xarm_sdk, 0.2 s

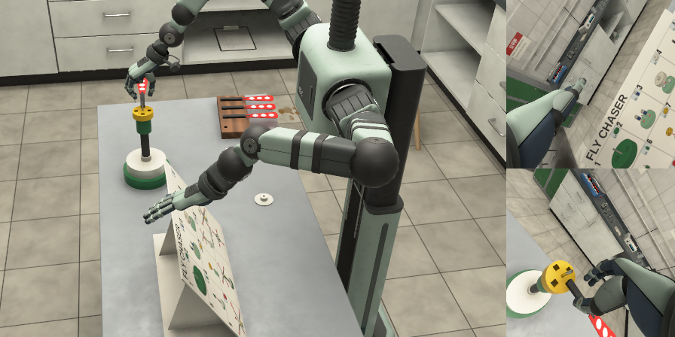R 524 -305 273, -3 -4 -100, 100 0 -3, 31, tips 13 18 105, 20 61 105, 6 61 105, -8 34 55. L 470 313 320, 1 0 -100, -96 27 0, 25, tips 47 -87 62, 23 -120 82, 3 -129 85, -15 -122 82. Base. Camera 590 1368 1292, -19 -77 -61, -98 21 4
right.set_servo_cartesian([524.2, -305.3, 273.5, -178.5, 2.3, 90.0])
right.set_gripper_position(323)
right.move_thumb(12.8, 17.5, 104.8)
right.move_index(19.9, 60.6, 105.3)
right.move_middle(5.5, 60.9, 105.1)
right.move_ring(-8.2, 33.7, 55.1)
left.set_servo_cartesian([469.9, 312.9, 320.0, -179.8, 0.3, -105.5])
left.set_gripper_position(261)
left.move_thumb(46.9, -87.3, 62.3)
left.move_index(22.7, -120.2, 81.6)
left.move_middle(3.4, -129.1, 85.3)
left.move_ring(-15.1, -121.9, 81.9)
base.move(0.0, 0.0, 0.0)

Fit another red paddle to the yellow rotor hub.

right.set_servo_cartesian([513.4, -311.3, 288.0, -178.5, 2.3, 87.0])
right.set_gripper_position(325)
right.move_thumb(12.8, 17.6, 104.8)
right.move_index(20.0, 61.2, 105.3)
right.move_middle(5.4, 60.4, 105.9)
right.move_ring(-8.1, 33.7, 55.2)
left.set_servo_cartesian([469.7, 313.1, 320.2, -179.8, 0.3, -105.5])
left.set_gripper_position(259)
left.move_thumb(47.0, -87.2, 62.3)
left.move_index(22.7, -120.1, 81.7)
left.move_middle(3.2, -128.9, 85.2)
left.move_ring(-15.1, -121.0, 82.4)
